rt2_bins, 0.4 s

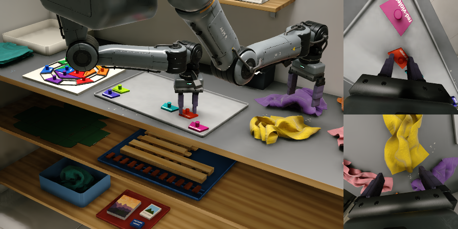R 606 -236 124, 0 0 -100, 15 99 0, 94. L 388 70 28, 0 0 -100, -80 60 0, 36. Base. Camera -629 -980 768, 59 66 -46, 75 -66 2

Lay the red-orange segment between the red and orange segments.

0 128 128 128 128 128 128 0 128 128 126 128 128 128 254 128 128 128
